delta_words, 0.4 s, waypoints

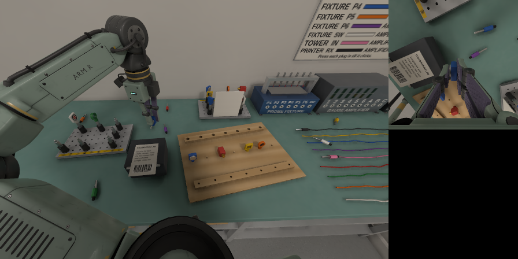R -150 317 377, 1 100 0, 28 0 96, 12. Base. Camera 452, 0 70 71, 100 0 0

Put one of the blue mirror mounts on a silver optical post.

R left 138 up 9 away 53 cw 17 close 12 B500500500
